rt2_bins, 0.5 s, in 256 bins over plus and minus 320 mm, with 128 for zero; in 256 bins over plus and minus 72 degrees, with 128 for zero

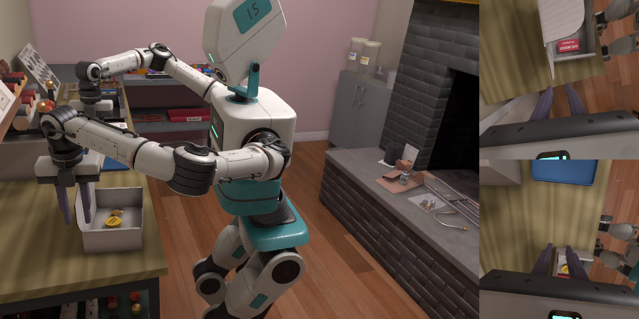R 521 -150 997, 0 10 -99, -100 5 0, 35. L 530 247 997, -1 -11 -99, -100 4 1, 34. Base. Camera 378 1107 1559, -25 -87 -43, -97 24 7

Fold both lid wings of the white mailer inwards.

0 128 130 128 129 128 128 186 131 125 128 127 128 127 187 128 128 128
